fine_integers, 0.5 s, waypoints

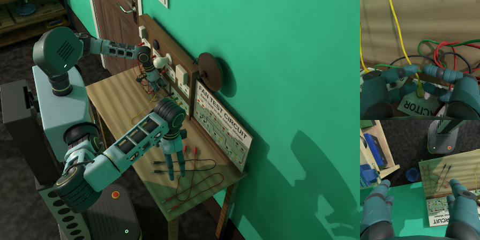R 315 -355 436, 0 0 -100, 0 100 0, 112, tips 19 -66 131, 19 66 131, -19 66 131, -19 -66 131. L 496 300 50, 22 -30 -93, -12 94 -33, 8, tips 19 13 108, 19 -12 108, -19 -13 109, -19 13 108. Base. Camera 103 -936 1382, 24 59 -77, 93 -36 2
31473,-35465,43629,-1,-31399,-21,11170,1857,-6585,13116,1857,6570,13121,-1857,6570,13121,-1857,-6570,13121,49585,30007,5027,-2253,28987,-4797,848,1857,1298,10844,1857,-1169,10834,-1857,-1318,10850,-1857,1290,10840,0,0,0

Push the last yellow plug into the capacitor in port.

31523,-35448,43624,0,-31394,-22,11170,1857,-6583,13116,1857,6567,13122,-1857,6567,13123,-1857,-6567,13123,47457,29409,5716,-2214,29089,-4845,2834,1857,2282,10900,1857,-2078,10906,-1857,-2069,10947,-1857,2333,10892,-5,-1,3
